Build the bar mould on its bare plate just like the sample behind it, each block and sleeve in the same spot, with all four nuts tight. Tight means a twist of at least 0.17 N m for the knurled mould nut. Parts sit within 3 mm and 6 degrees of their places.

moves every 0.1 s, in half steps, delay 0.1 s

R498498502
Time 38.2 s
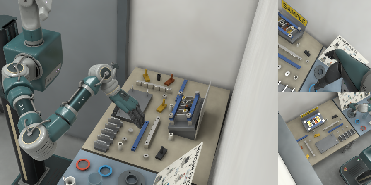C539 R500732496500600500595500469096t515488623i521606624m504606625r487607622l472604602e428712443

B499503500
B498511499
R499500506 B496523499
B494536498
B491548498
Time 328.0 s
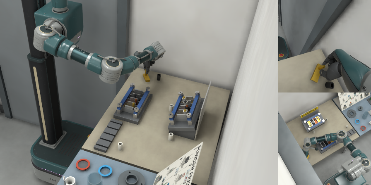C539 R524780650500600501475499597004t515533625i515560626m506544574r490540566l479539560e479725568

R498500501t500505500
Rt500503500
Rt500504498i501491498
Rt501509496i503485496m500500497r500500497l500500498
Rt501513495i503482494
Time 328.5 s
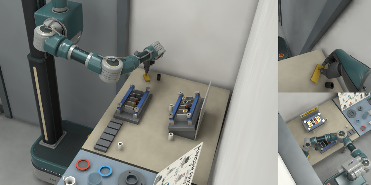C539 R524780650500600501475499597001t515535624i516557626m506544573r490540565l479539559e479724568

Rt501514495m500500497r500500497l500500497
Rt501515495i502486495m500500497r500500497
Rm500500497r500500497l501501498
Rt501510497i502490497m500500497r500500497l501501498
Rt501507498i501494498m500500497r500500497l500501498
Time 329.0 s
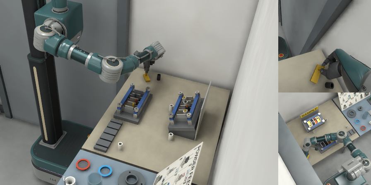C539 R524780650500600501475499597001t515535624i517556626m506544568r490540561l479540555e479724568

R498496501m500500497r500501497l500500498
R498476501m500500497l500500498
R499452503l500501498
R499430503i501492498r499502499e507458495
R497420497500498500500t501509497i501491497
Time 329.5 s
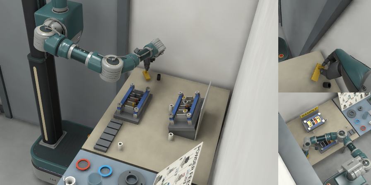C539 R524772650500600501475499597001t515534624i517557626m506544565r490541558l479541552e479720567

R493416481500490500500t501511497i501489496m500501499r499501499
R487422462500478500500t501512496i501488495m500501498r500501499l500500499
R478446433500464500500t501514495i502487495
R472470408500452500500t501515495i502487495e484486461
R468488392498444501500
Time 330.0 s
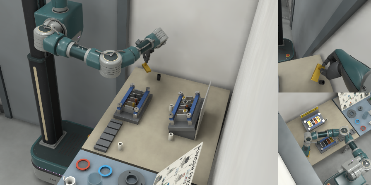C539 R520757637501600502454499589001t515535624i516556625m506545563r490543556l478541551e478713560

R465494389498440501500r500500499
R465500389499440503500
R465502389499440503500e478496463
R466502393498440501500e476488462
R468504399498444501500e479470465
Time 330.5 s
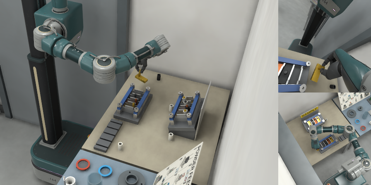C539 R511757607501600502414500551001t515535624i516556625m506545563r490543556l478541551e472712550

R474514420498456501500e481468471
R482522443498468501500e490472482
R490520472498482501500e495486493
hold
hold
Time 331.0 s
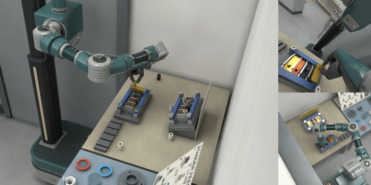C539 R508760597500600502406499533001t515535624i516556625m506545563r490543556l478541551e469707545

hold
hold
R496502501499502496500
R496504501501504491500
R496510501502506487500
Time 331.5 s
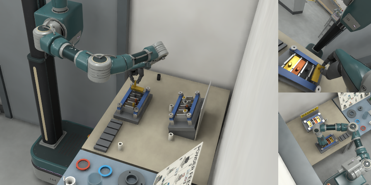C539 R508761597503600502406502534001t515535624i516556625m506545563r490543556l478541551e468707544

R494512502503506484500
R494512502504506486500
R496510501502504489500
R498512501
R499512503
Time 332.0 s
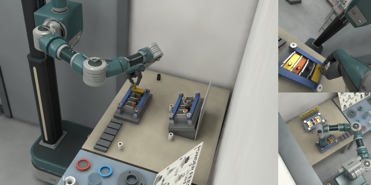C539 R508764596513599503408511538001t515535624i516556625m506545563r490543556l478541551e464709540

R499508503
hold
hold
hold
hold
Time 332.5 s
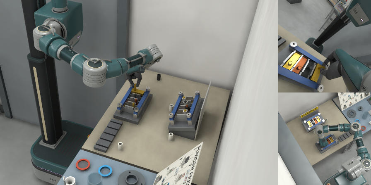C539 R508766597513599503408510538001t515535624i516556625m506545563r490543556l478541551e464709540

R499512503
R499526503
R497538503497502499500
R497536503e501512502
R497528503497500499500
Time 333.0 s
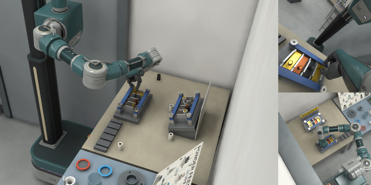C539 R508772597513599502409511539001t515535624i516556625m506545563r490543556l478541551e464712540

R499516503
R499506503
R499502503t502515495
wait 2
R499504503t501508498i501493498
Rt499500500i500499500
Rt500499500i500501500
Rt500498500i500502500
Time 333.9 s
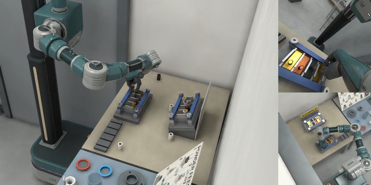C539 R508775597513599502408512539002t515534624i516557626m506545563r490543556l478541551e464713540

Rt500498500i500502500
Rt500497500i499503500
Rt500495500i499508500m500498503r500499504l500500502
Rt500497500i498510500m500499503l500499503
Ri498511500m500499507r500498507l501497504
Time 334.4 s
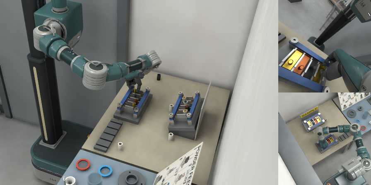C539 R508775597513599502408512539007t515529624i516559625m506544564r490542558l478541552e464713540

Ri498510501l501498505
Ri498510501m500500503r500500503l500500503
Ri498510501m500500502r500500502l500500503
Ri498510502m500500502r500500502
Ri498511502
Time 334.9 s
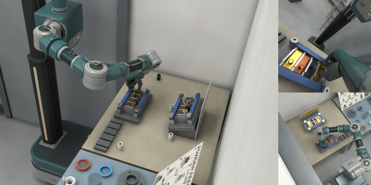C539 R508775596513599502409512539009t515528624i515563624m507544571r490541565l478539558e464713540

Rm500500502r500500502l501500501
R495498504t500496500i498516502m500500502
R497478503i498517502m500500502
R499452498500506500500i498518502m500500502l500500501
R514430480501530502500i500505501
R528424458501556504500i501493500e478466474
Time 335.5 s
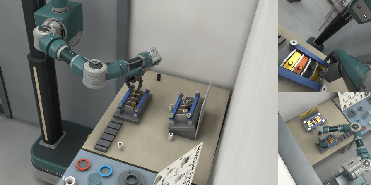C539 R510765594513599501414511550021t515525624i514579626m507543574r490541566l479539560e463710539

R543446436502584506500i501490499e466472463
R552472424505602507500i501492499e456488459
R555492417506612506500e450504456
R555496417506614504500
R553500417507614502500
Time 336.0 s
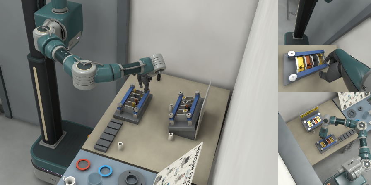C539 R521759576505600497475504597017t515524624i515570625m507543574r490541566l479539560e452707529

R553500417509612501500e442502461
R553500415508612499500e446498466
R555498417508614497500e447492470
R553500417506614494500e452488473
R551500418507612491500e461480480
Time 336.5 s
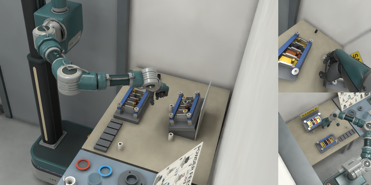C539 R535759555503600501567497574017t515524624i515570625m507543574r490541566l479539560e440705521

R547498424506604492500e477472489
R545498431503596490500e490468497
R544502438501590491500e508470506
R541512441500586489500e518492508
R537524444501582491500e525526510
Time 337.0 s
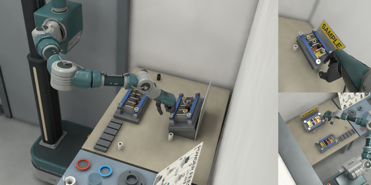C539 R546760536509600501600491501017t515524624i515570625m507543574r490541566l479539560e438699520

R531550455499566492500e529550511
R522574471498546494500e531552516
R511584488497524497500
R502572499
R499544503
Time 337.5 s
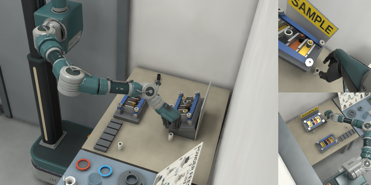C539 R551776528512599497593488466017t515524624i515570625m507543574r490541566l479539560e443710523

hold
hold
hold
hold
R498510505
R498520507
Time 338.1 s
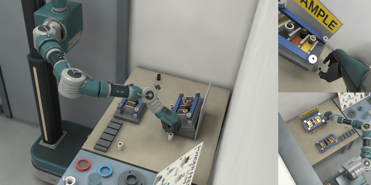C539 R551779529513599497593487466017t515524624i515570625m507543574r490541566l479539560e443711523

R498530507
R499528504498500501500
R499518503
R499506503
hold
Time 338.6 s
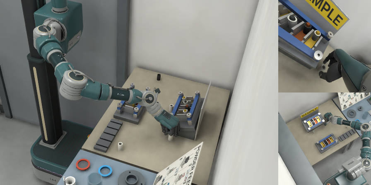C539 R551784529512599496593487466017t515524624i515570625m507543574r490541566l479539560e444714524

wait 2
Rt500504500i500496500
R498498501
Rt500504500i500496500
Rt500505500i500495500
hold
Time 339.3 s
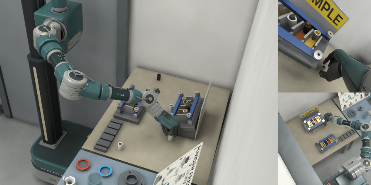C539 R551785529512599496593487466011t515528624i515566625m507543574r490541566l479539560e444714524

Rt500504500i500495500
Rt500501500i500498500
Rt501505498i501494498m500500499r500500499l500500499
Rt501510497i502491497m500500497r500500497l501500497
Ri502491497
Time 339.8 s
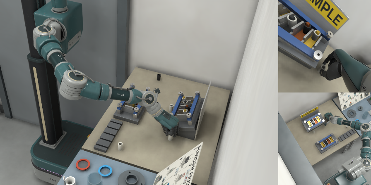C539 R551785529512599496593487466007t515531624i515562625m507543574r490541566l479539559e444714524

Rt501511497i501491497m500500497r500500497
Rm500500497r500500497l501500497
Rm500500497
Rm500500497r500500497
Rm500500497r500500497l500500498
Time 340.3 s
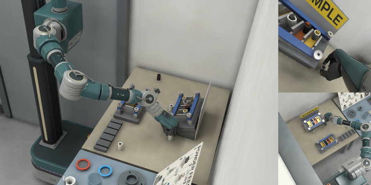C539 R551785529512599496593487466006t515531624i515561625m507544568r490541560l480539555e444714524

R499494503
R499476503m500500497r500501497l500501498
R499454503e499472496
R499434503500500500500m500500497l500501499e494466494
R498424505m500501498r499501498l500501499e494466494
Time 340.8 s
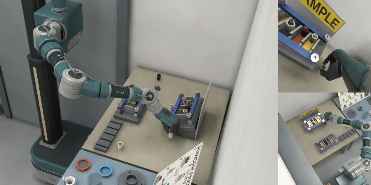C539 R551777529512599496593487466006t515531624i515562625m507544565r491541557l479540552e444710523

R489420510e486466490
R480422520
R460436537m500501499r500501499l500501499
R441456555
R426478567
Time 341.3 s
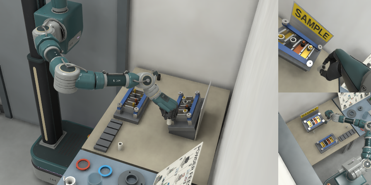C539 R544761535512599496593487466007t515532624i515562625m507545563r490543556l478542551e437703520

R421490575e460496482
R417500578e463496486
R417502578e466496487
R417504576e471502489
R419498578e481500494
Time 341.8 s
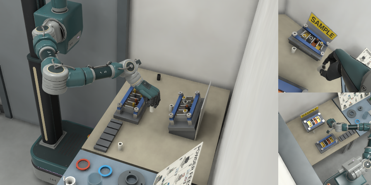C539 R522759555512599496593487466007t515532624i515562625m507546562r490543556l478542550e428702516

R419502576
R424508572
R440516558
R459524540
R478520523
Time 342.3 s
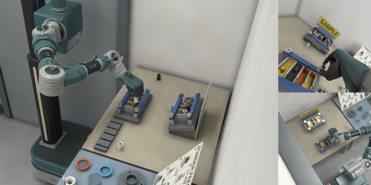C539 R508762568512599496593487466007t515532624i515562625m507546562r490543556l478542550e426704516

hold
hold
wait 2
R499504503499500504500
R499508503500500506500
R501510502501500508500
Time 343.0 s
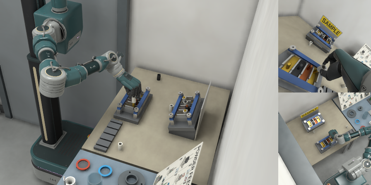C539 R506764569510599496593489466007t515532624i515562625m507546562r490543556l478542550e427705516

R499512504
R499512504
R499514503
Re499498498
hold
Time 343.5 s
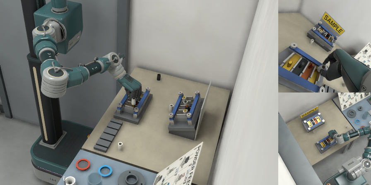C539 R507767570507600496594492466007t515532624i515562625m507546562r490543556l478542550e428706516

R499498503500500500500
hold
hold
R499518503
R501534502499500503500
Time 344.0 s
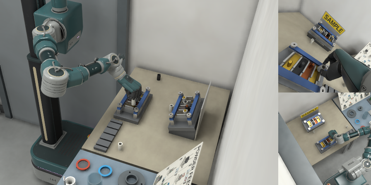C539 R507767570507600497594492466007t515532624i515562625m507546562r490543556l478542550e428706516

R501540502
R499528503
R499514503
hold
hold
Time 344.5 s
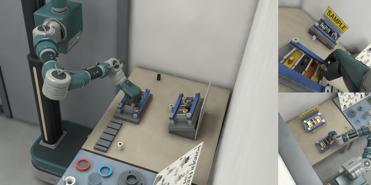C539 R507775569506600496594493466007t515532624i515562625m507546562r490543556l478542550e430709517

hold
Rt500505499i500496499
Rt500501500i500499500
Rt500499500i500501500
Rt500498500i500502500
Rt500498500i500503500
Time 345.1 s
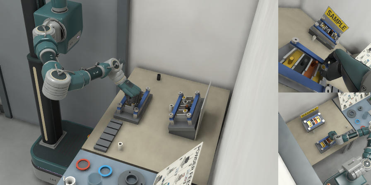C539 R507775569506600496594493466009t515530624i515563625m507546562r490543556l478542550e430709517

Rt500498500i500503500
Rt500497500i500504500
Rt501497500m500499503r500499502l500499502
Rm500499506r500499503l500499503
Rt500498500r500498507l501498506
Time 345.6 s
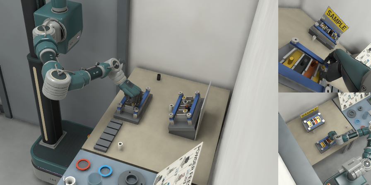C539 R507775569506600496594493466015t515526624i515568625m507545565r490542557l478541552e430709517

Ri500501500m499500506r500500505l500499504
Rm499500502r500499503
Rm499500502r500500502l500500502
Rm500500502r500500502
Rr500500502
R499496503m500500502r500500502l500500502
R501478508m500500502
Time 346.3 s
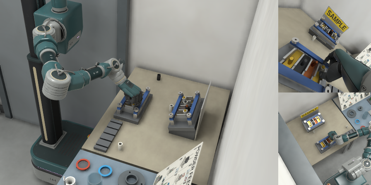C539 R507775569506600496594493466016t515525624i515569625m506544572r490541564l478540558e430709517

R506458517500498500500r500500502
R519452548500490500500m500500502l501500501e536474513
R534460579500484500500e566478530
R546476607499480498500e589486542
R552490615501478497500e593498552
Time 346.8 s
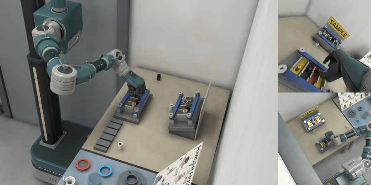C539 R513766583506600497597493475016t515525624i515569625m506544574r490541566l479540560e442704522

R551496620501476497500e594504560
R550500618501476497500e588508568
R549500620501478496500e585508572
R551500620501478496500e577508574
R551498620501476496500e572504578
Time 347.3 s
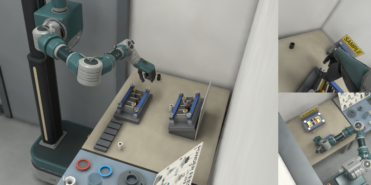C539 R527765612509600499599491494016t515525624i515569625m506544574r490541566l479540560e464705539

R550500618501476497500e565504581
R550502616501476497500e558508585
R548508612503478497500
R541530598503482497500
R531552576501486497500
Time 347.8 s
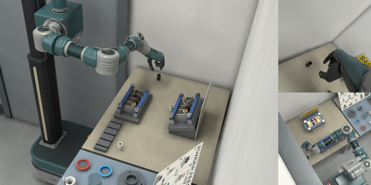C539 R539768640510599502599489513016t515525624i515569625m506544574r490541566l479540560e478708560

R518564545501492497500e513540538
R509558518501496497500e505532520
R501536502
hold
R497500499500500500500
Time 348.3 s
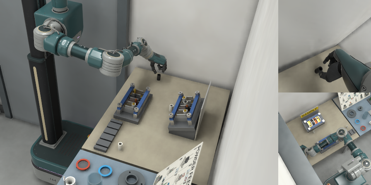C539 R542779646511599503598488517016t515525624i515569625m506544574r490541566l479540560e480715566

hold
R498500501
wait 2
R498510501
R498520501
R498528501
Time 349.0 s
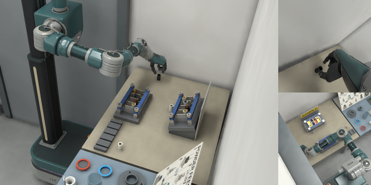C539 R542781646511599503598489517016t515525624i515569625m506544574r490541566l479540560e480716565

R499526503
R499520503
hold
hold
R498498501
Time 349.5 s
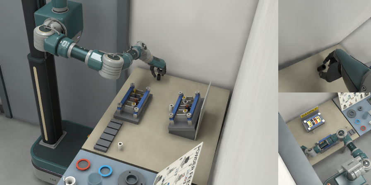C539 R542785646511599503598489517016t515525624i515569625m506544574r490541566l479540560e479719566

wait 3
Rt500503500i499498500
Rt500505500i500496500
R500500500t500505500i500496500
Rt500505500i500495500
Rt500504500i500496500
Rt500504500i500496500
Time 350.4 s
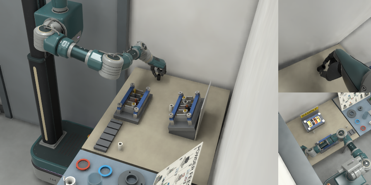C539 R542785645511599503598489517008t515531624i515564625m506544574r490541566l479540560e479719566

Rt500501500i500499500
Rt501505498i501495498m500500499r500500499l500500499
Rt501509497i502490497m500500497r500500497l500500497
Rt501510497
Rm500500497r500500497
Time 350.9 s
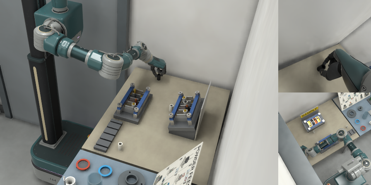C539 R542785645511599503598489517006t515532624i516562625m506544572r490541564l479540557e479719566

Rm500500497r500500497l501501498
Rm500500497l501501498
Rm500500497r500500497l501501498
Rm500500497r500500497l500500498
hold
R498492501m500500497r500501497l500500498
R498480501
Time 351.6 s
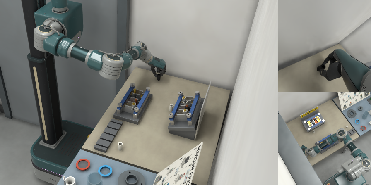C539 R542784645511599503598489517006t515532624i516562625m506544566r490541559l479540553e479719566

R499470503m500500497l500501498
R501466502m500501498r499501498
R499474503
Re503484501
hold
